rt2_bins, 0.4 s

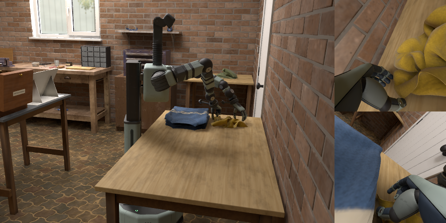R 483 105 826, 0 1 -100, 71 71 1, 22, tips 13 15 104, 13 64 105, 5 36 62, -9 34 56. L 649 65 825, 3 -2 -100, -69 72 -3, 47, tips 12 -9 104, 18 -69 105, 3 -69 106, -11 -69 102. Base. Camera 15 -2012 1438, 5 96 -26, 100 -5 2

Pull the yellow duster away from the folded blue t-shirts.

0 128 129 121 128 129 127 184 128 128 128 128 128 128 128 128 128 128 128 128 128 128 123 128 128 128 105 128 128 128 128 128 128 128 128 128 128 128 128 128 128 128
